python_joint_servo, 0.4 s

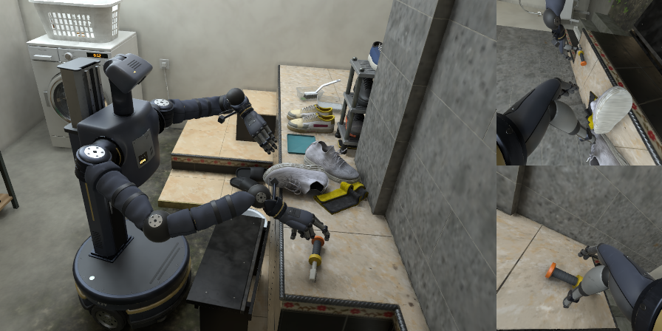R joints 73 24 -59 66 34 -54 45, 795 -145 754, 37 13 -92, 93 -3 37, 96, tips 15 -9 124, 24 101 125, 6 104 125, -10 40 66, -22 39 60. L joints 81 55 -54 121 65 -76 -18, 553 199 870, 62 29 -73, -42 91 1, 96, tips 15 12 123, 21 -106 124, 4 -107 125, -12 -107 122, -27 -101 104. Torso joints 400. Base. Camera 827 -1069 1564, -22 82 -53, 95 30 6
right.servo_j([1.282, 0.414, -1.034, 1.159, 0.593, -0.937, 0.785])
right.gripper.move(0.096)
right.move_thumb(0.015, -0.009, 0.124)
right.move_index(0.024, 0.101, 0.125)
right.move_middle(0.006, 0.104, 0.125)
right.move_ring(-0.010, 0.040, 0.066)
right.move_little(-0.022, 0.039, 0.060)
left.servo_j([1.407, 0.957, -0.937, 2.105, 1.141, -1.319, -0.319])
left.gripper.move(0.096)
left.move_thumb(0.015, 0.012, 0.123)
left.move_index(0.021, -0.106, 0.124)
left.move_middle(0.004, -0.107, 0.125)
left.move_ring(-0.012, -0.107, 0.122)
left.move_little(-0.027, -0.101, 0.104)
torso.move(0.400)
base.move(0.000, 0.000, 0.000)

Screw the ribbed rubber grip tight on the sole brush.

right.servo_j([1.283, 0.377, -1.097, 1.189, 0.369, -1.013, 0.885])
right.gripper.move(0.064)
right.move_thumb(0.015, 0.003, 0.124)
right.move_index(0.024, 0.080, 0.125)
right.move_middle(0.006, 0.083, 0.125)
right.move_ring(-0.010, 0.040, 0.067)
right.move_little(-0.021, 0.039, 0.060)
left.move_little(-0.028, -0.104, 0.102)
